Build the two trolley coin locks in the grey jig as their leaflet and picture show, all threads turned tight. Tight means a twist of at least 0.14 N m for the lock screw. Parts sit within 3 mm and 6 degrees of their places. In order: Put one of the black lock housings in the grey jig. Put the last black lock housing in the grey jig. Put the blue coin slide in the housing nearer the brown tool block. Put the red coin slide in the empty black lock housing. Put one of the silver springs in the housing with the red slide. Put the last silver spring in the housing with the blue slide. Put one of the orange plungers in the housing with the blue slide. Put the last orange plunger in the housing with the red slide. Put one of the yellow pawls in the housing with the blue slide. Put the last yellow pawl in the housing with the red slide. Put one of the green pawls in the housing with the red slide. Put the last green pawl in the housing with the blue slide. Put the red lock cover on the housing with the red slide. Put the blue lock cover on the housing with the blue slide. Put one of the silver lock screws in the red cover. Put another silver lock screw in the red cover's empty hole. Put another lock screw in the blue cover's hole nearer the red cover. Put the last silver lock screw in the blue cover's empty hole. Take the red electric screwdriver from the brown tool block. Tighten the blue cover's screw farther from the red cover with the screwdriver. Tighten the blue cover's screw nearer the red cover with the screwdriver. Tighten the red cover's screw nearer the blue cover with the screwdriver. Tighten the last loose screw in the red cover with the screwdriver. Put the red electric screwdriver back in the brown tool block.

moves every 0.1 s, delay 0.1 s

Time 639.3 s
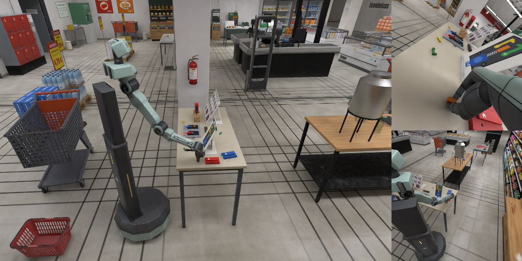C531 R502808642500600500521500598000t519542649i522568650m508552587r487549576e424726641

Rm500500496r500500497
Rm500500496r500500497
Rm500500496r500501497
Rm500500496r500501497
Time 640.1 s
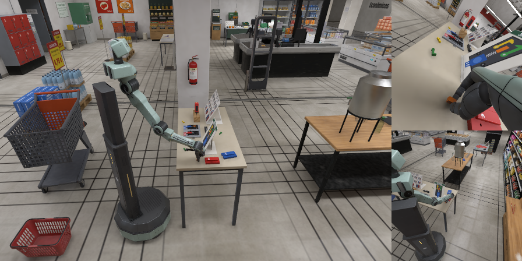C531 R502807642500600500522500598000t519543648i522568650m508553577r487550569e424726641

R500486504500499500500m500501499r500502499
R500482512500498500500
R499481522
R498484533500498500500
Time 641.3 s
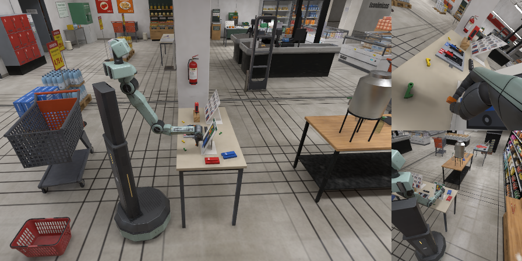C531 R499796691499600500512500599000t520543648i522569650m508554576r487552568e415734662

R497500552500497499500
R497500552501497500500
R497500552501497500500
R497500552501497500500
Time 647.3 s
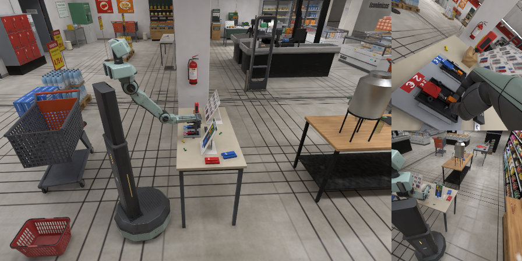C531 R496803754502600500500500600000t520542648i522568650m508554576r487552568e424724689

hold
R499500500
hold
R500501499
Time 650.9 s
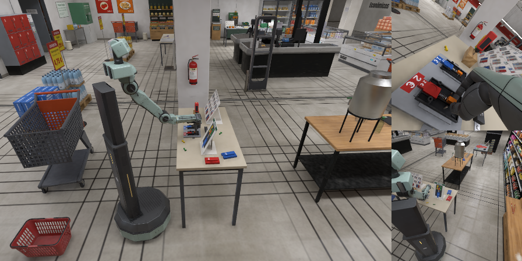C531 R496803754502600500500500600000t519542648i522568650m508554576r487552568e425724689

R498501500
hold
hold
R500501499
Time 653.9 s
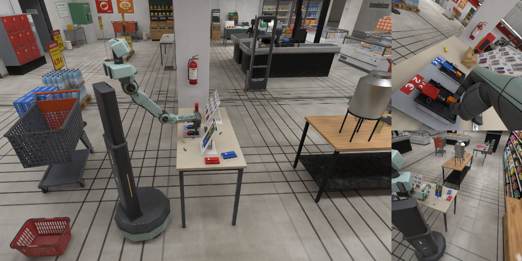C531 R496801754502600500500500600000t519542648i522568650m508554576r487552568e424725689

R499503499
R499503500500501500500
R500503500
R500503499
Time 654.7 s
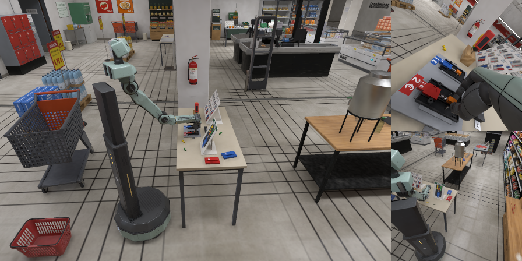C531 R496803754502600501505499600000t519542648i522568650m508554576r487552568e422726688

hold
R499501499
hold
R500500499
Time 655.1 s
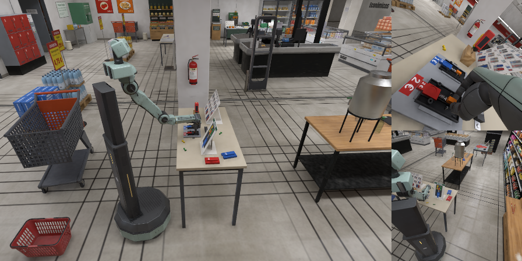C531 R496803754502600501505499600000t519542648i522568650m508554576r487552568e422726688

R500500500
R498501500
R498502500
R500502500
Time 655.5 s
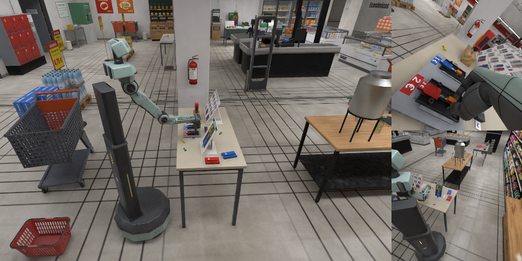C531 R495803754502600501505499600000t519542648i522568650m508554576r487552568e422727688

R500502500
Rt503510498
hold
hold
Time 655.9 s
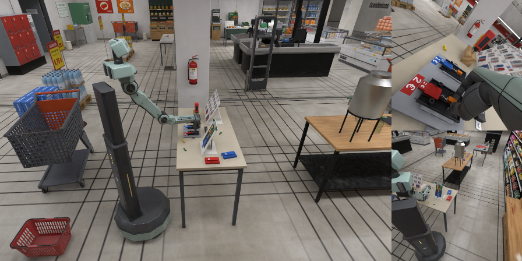C531 R495803754502600501505499600000t520542648i522568650m508554576r487552568e422726688

hold
hold
hold
R500500500
R501498500
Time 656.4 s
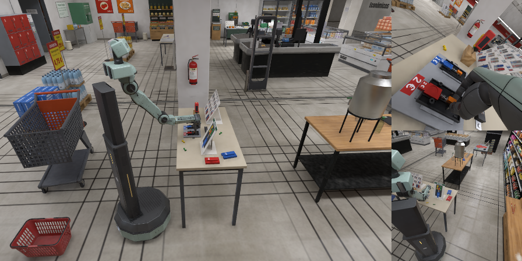C531 R495803754502600501505499600000t520542649i522568650m508554576r487552568e422726688

R501496500
R501494500
R501495500
R501495500
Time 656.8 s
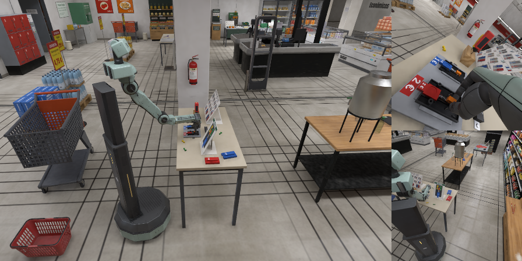C531 R495802754502600501505499600000t521542649i522568650m508554576r487552568e422727688

hold
hold
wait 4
Rt501510497
hold
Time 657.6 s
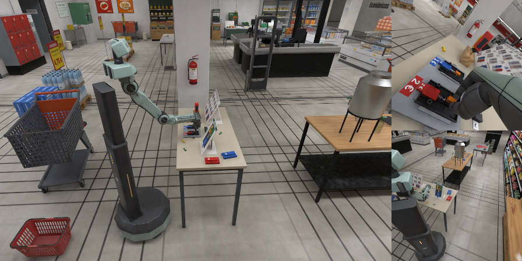C531 R496801754502600501505499600000t521542649i522568650m508554576r487552568e422727688

hold
R500500501499496501500
R501501501498493501500
R501502501499495500500
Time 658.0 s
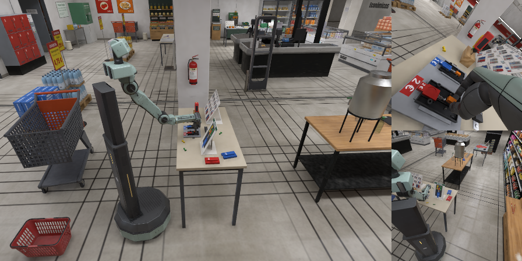C531 R496801754501600500501500600000t520542649i522568650m508554576r487552568e424724689

R500503500
R499503499
R500502499
R500502500
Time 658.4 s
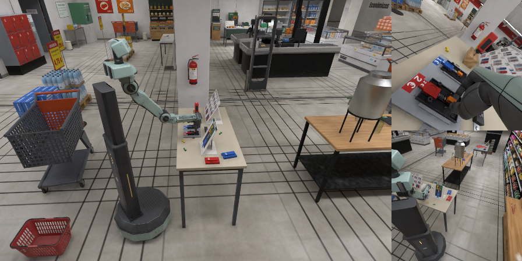C531 R496802754501600499498501600000t520542649i522568650m508554576r487552568e425724689

hold
R500501501
R500500501
hold
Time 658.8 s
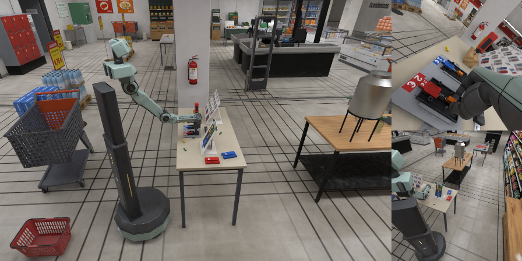C531 R496803754501600499498501600000t520542649i522568650m508554576r487552568e425724689

R499500500
R500500499
hold
R499500499
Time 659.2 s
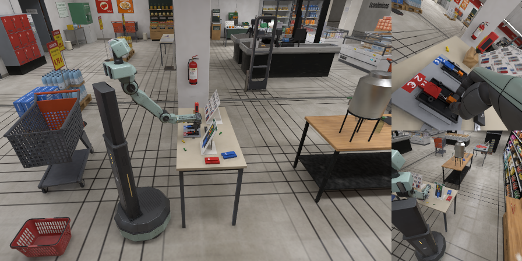C531 R496803754501600499498501600000t520542649i522568650m508554576r487552568e425724689

R498501500
R498502500
R499503500
Rt500510497
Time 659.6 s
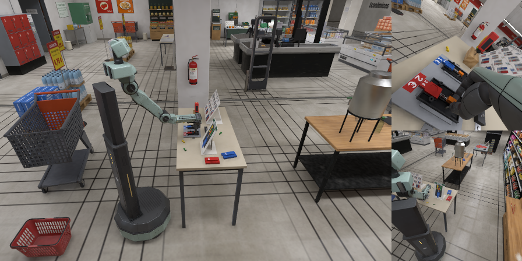C531 R495803754501600499498501600000t520542649i522568650m508554576r487552568e425724689

hold
hold
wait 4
Rt500505499i501495499
Rt500499500i500499500
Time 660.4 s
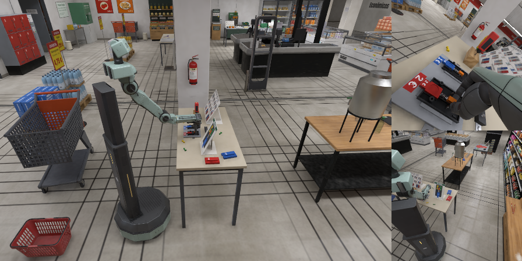C531 R495803754501600499498501600000t520542649i522568650m508554576r487552568e425724689

Ri500501500
hold
Rt500500499i500502500
Rt500499500
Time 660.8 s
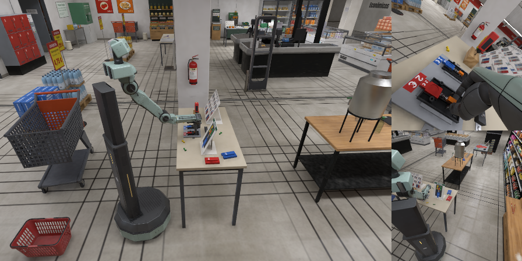C531 R495803754501600499498501600002t520540649i522569650m508554576r487552568e425724689

Rt500497500i499505500
Rt500497500i499505500
Rt500498500i499506500
Rt500500499m500500502r500499502
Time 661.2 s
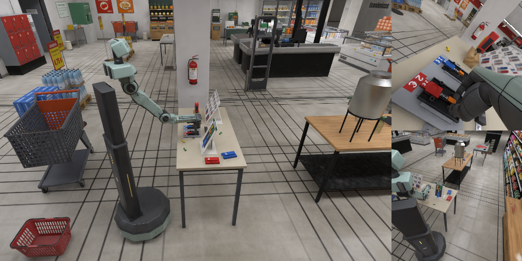C531 R495803754501600499498501600006t520538649i521572650m508554576r487552568e425724689

R500499501t500501500i500501500r500499503
R500497501i500499500m500498504r500498505
R500495500m500499504r500499506
R500494499m500497506r500499506
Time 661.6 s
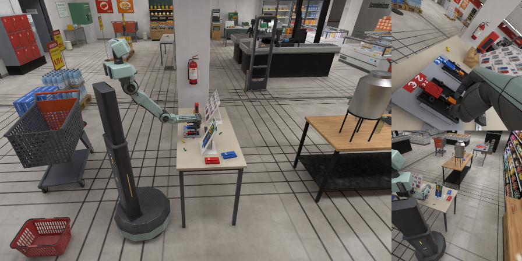C531 R495803754501600499498501600007t520538649i521575650m508553579r487550572e424724689

R500492500m500497505r500499506
R500489500m500498505
R500488499500499500500t500496500i499504500m500500503r500499502
R499489498500497500500t500492500i499507500m500501502r500499501
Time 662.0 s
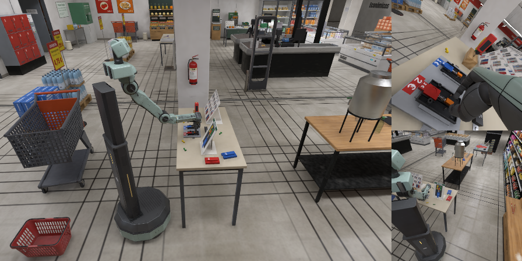C531 R495799754501600499498501600005t520538649i521575650m508550586r487549579e423725689

R496490495500494500500t500489500i499510500m500501502
R490490490500492501500t500489500i499511500m500501502
R485492484500489501500t500489500i499511500m500501502
R481497479500487501500
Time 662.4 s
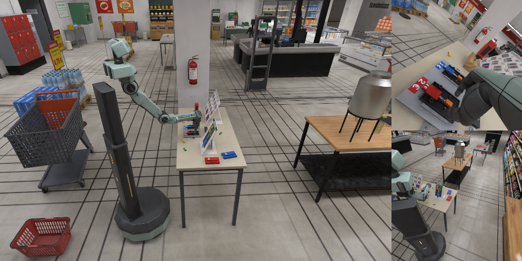C531 R492794751501600500488500599024t519526649i520587650m508551588r487548580e421727686

R478499475500485501500m500501501
R476500473500484501500
R476500473499483501500
R475501472499483501500
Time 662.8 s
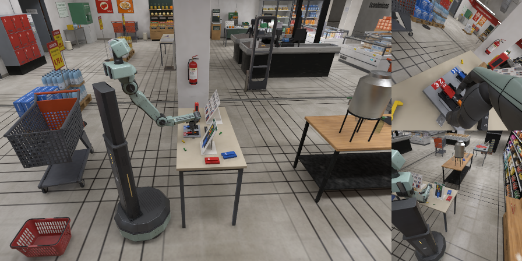C531 R482794740501600500466500594033t519520649i519592650m508552590r487548580e416731681

R476501473499484501500
R478501475499485501500
R480501477499487501500
R482502480499488502500
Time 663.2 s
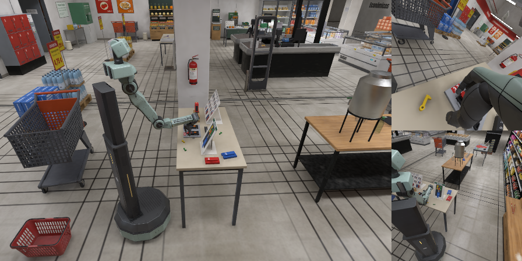C531 R473794729502600500446501584033t519520649i519592650m508552590r487548580e412734678

R485504483500489502500
R488506486500491501500
R491509490499492501500
R495511495499494500500
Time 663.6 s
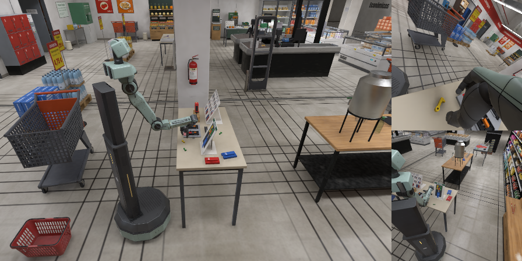C531 R466796721500600501432500574033t519520649i519592650m508552590r487548580e409736676

R498510498499496500500
R499508499
R500505500
hold
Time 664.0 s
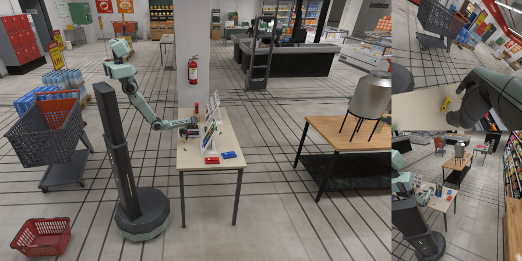C531 R465799720500600500429500570033t519520649i519592650m508552590r487548580e409736676

hold
hold
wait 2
R497501498
R494504495
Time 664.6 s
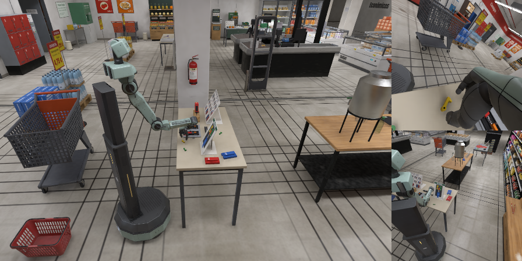C531 R465800720500600500429500570033t519520649i519592650m508552590r487548580e409736676

R495510495
R497514497
R499514499
R500512500
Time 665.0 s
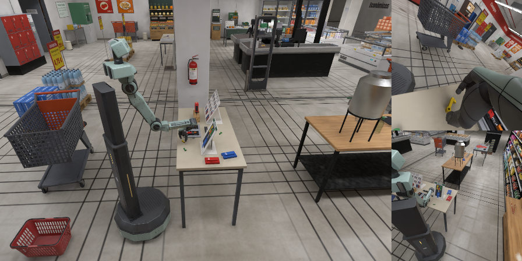C531 R463805718500600500429500570033t519520649i519592650m508552590r487548580e407737675

R500508500
R500505500
hold
hold
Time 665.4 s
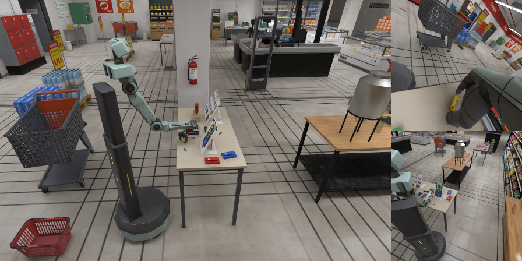C531 R463808718500600500429500570033t519520649i519592650m508552590r487548580e408737675

Rt500503500i500498500
Rt500506500i500495500
Rt500506500i500495500
Rt500505500i500495500
Rt500504500i501495500
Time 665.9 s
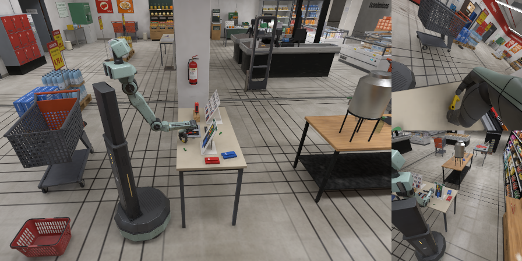C531 R463808718500600500429500570026t520525649i519588650m508552590r487548580e408737675

Rt500504500i501495500
Rt500501500i500498500
Rt500505499i500495499m500500498r500500498
Rt500507498i500493498m500499496r500500496
hold
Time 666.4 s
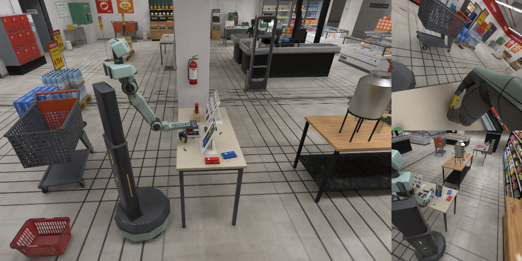C531 R463808718500600500429500570022t520527649i520585650m508552588r487548578e408737675

Rt501508499i501492499m500500496r500500496
Rm500500496r500500497
Rm500500496r500500497
Rm500500496r500501497
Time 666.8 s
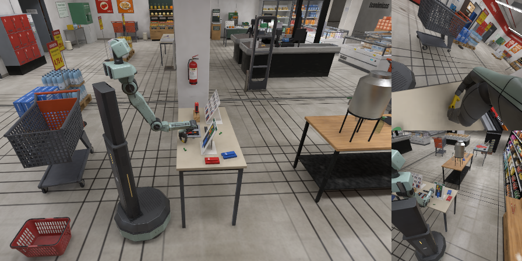C531 R463808718500600500429500570021t520528649i520585650m508552584r487548574e408737675

hold
Rm500500496r500501497
hold
R500499500m500501497r500501497
